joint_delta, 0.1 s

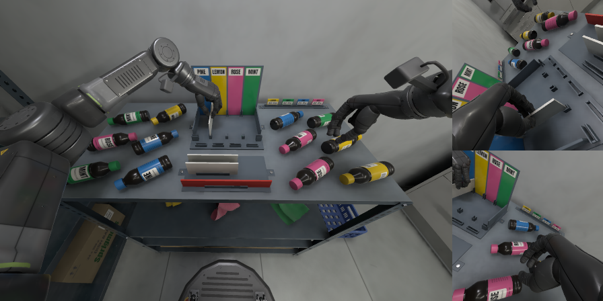R joints 107 75 -70 125 86 -82 54, 432 -270 1034, 0 17 -99, 100 1 0, 13, tips 15 33 124, 24 60 126, 6 61 125, -10 40 66, -21 39 60. L joints 100 26 -78 65 111 -71 -52, 614 72 972, 13 -3 -99, -7 100 -4, 0, tips 15 -39 125, 24 -53 126, 7 -55 125, -10 -43 56, -22 -41 51. Torso joints 207. Base. Head 2 40. Camera 142 1 1290, 67 2 -74, 3 -100 0

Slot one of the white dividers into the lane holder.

R502500501499502498500499t500500499i500499500m500500500r500500501l500500500 L499503483503508513502500t503489496i498506498m500505498r500501500l500500500 T499
